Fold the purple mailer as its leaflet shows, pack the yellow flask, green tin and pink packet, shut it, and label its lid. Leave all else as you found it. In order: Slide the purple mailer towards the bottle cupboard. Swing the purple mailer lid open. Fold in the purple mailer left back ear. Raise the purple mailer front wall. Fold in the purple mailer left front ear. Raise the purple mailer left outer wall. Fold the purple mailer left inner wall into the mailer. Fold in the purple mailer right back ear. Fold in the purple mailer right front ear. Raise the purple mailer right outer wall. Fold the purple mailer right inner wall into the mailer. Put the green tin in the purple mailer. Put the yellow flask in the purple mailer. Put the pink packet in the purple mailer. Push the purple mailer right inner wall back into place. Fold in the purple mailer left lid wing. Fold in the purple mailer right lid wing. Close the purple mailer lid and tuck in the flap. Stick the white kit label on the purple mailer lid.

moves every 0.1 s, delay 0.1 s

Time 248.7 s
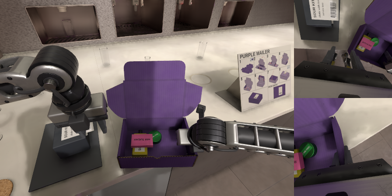C538 R537613328500587550600500501009e606557276 L462579310501599517597495523048e393536283 E499538

R488504537 L494504519496485497500
R488504536501500502500 L494504519496485497500
R490504528502500503500 L494504519496486496500
R494506519 L494504519496486496497
R497508510 L495504518496485497500
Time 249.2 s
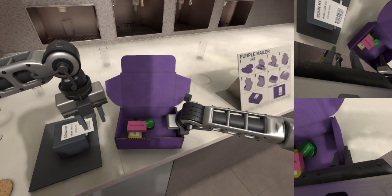C538 R532616346499586551600501500009e597559284 L459581321503600509587493549042e394538283 E499538

R498511505 L495504519496485497500
R499513501 L494504519496485497500
R499513500500500501517 L494503518496485496500
R499508500 L497497517495485496500
R500501498 L499491516495484496500
